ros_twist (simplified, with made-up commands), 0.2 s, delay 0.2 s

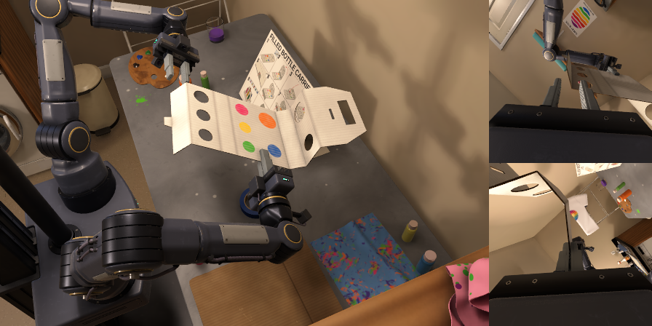R 511 -140 456, 24 97 -1, -56 13 -82, 1. L 395 107 542, -24 -97 0, 73 -18 -66, 32. Base. Camera 298 -717 1250, 17 58 -80, 93 -37 -8

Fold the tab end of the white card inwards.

right_twist: {linear: {x: -0.004, y: 0.012, z: -0.004}, angular: {x: 0.00, y: 0.00, z: 0.02}}
right_gripper: {position: 0.000}
left_twist: {linear: {x: 0.011, y: 0.007, z: 0.004}, angular: {x: -0.25, y: -1.06, z: 0.04}}
left_gripper: {position: 0.032}
cmd_vel: {linear: {x: 0.000, y: 0.000}, angular: {z: 0.00}}
